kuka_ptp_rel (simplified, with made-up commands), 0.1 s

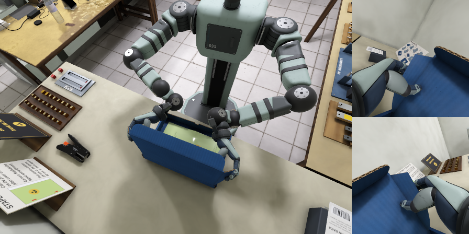R joints 76 30 101 98 36 98 24, 656 -162 1021, 98 12 -18, 12 -99 3, 23, tips 12 22 105, 18 58 105, 3 57 106, -11 58 102. L joints 87 27 68 95 -48 98 -30, 662 156 1017, 98 -13 -18, -13 -99 -1, 29, tips 12 -18 105, 18 -61 105, 3 -58 105, -10 -60 102. Torso joints 688. Base. Camera 806 97 1606, -42 -24 -87, -38 92 -6

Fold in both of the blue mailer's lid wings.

R: PTP_REL {A1 0.36, A2 0.50, A3 -0.64, A4 0.95, A5 0.03, A6 -0.54, A7 0.51}
R: GRIP(31.8)
R: SET_thumb({thumb_x 0.0, thumb_y -3.1, thumb_z 0.0})
R: SET_index({index_x -0.2, index_y 3.4, index_z -0.2})
R: SET_middle({middle_x 0.0, middle_y 3.1, middle_z 0.0})
R: SET_ring({ring_x 0.0, ring_y 3.0, ring_z -0.1})
L: PTP_REL {A1 0.10, A2 0.43, A3 -0.04, A4 0.98, A5 -0.08, A6 -0.27, A7 -0.14}
L: GRIP(33.1)
